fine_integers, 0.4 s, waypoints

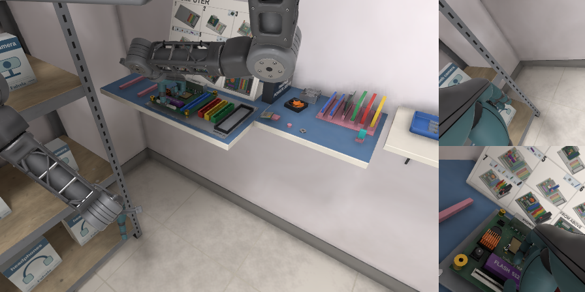R 383 4 903, 3 -1 -100, 90 -43 3, 15, tips 17 26 106, 17 68 108, 7 44 67, -10 42 59. L 75 111 632, -1 0 -100, -88 -48 1, 96, tips 15 12 123, 21 -106 124, 4 -106 125, -13 -107 122. Camera -371 -267 1364, 76 11 -64, 15 -99 0
38285,436,90298,26407,16597,273,1513,1714,2591,10625,1705,6823,10783,667,4385,6746,-990,4213,5855,7479,11148,63192,26994,-16013,-128,9600,1502,1197,12309,2111,-10566,12424,395,-10619,12530,-1256,-10691,12154

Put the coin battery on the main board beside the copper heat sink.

38283,402,92591,26408,16591,277,1504,1707,2607,10661,1696,6734,10739,667,4385,7346,-990,3988,6547,7487,11140,63193,26993,-16014,-127,9600,1501,1196,12309,2111,-10564,12424,395,-10617,12530,-1256,-10691,12154
